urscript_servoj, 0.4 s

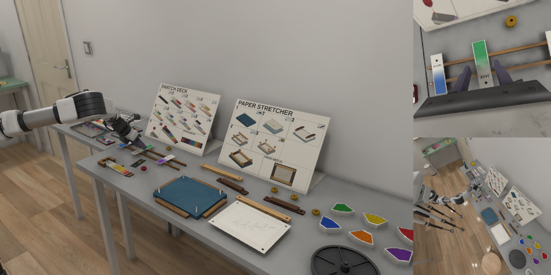R joints 27 102 -114 105 -122 49 76, 813 213 39, 54 19 -82, 34 -94 0, 52. Torso joints 637. Base. Camera 428 -1149 680, 44 80 -41, 87 -50 -3
servoj([0.4737, 1.7811, -1.9917, 1.8376, -2.1277, 0.8489, 1.3298])
rq_move(135)
set_torso([0.637])
set_base([0.000, 0.000, 0.0000])

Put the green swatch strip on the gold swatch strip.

servoj([0.4639, 1.7569, -2.0059, 1.8252, -2.1540, 0.8518, 1.3419])
set_base([0.000, 0.000, 0.0001])
